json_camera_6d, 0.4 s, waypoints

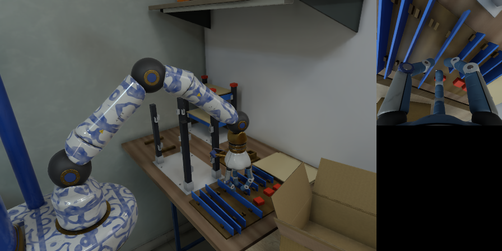R 178 219 963, 7 92 39, 84 -27 48, 22, tips 0 -19 147, 17 9 147, -16 10 147. Base. Camera 649, -7 -92 -40
{"arm": {"position": [0.178, 0.219, 0.963], "rotation": [-0.540, -0.291, 0.790, 0.839, -0.265, 0.476], "gripper": 0.022, "thumb": [0.000, -0.019, 0.147], "index": [0.017, 0.009, 0.147], "middle": [-0.016, 0.010, 0.147]}, "base": [0.000, 0.000, 0.000]}

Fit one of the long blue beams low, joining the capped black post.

{"arm": {"position": [0.179, 0.226, 0.966], "rotation": [-0.540, -0.291, 0.790, 0.839, -0.265, 0.476], "gripper": 0.022, "thumb": [0.000, -0.019, 0.147], "index": [0.017, 0.009, 0.147], "middle": [-0.015, 0.009, 0.147]}, "base": [0.000, -0.001, 0.000]}
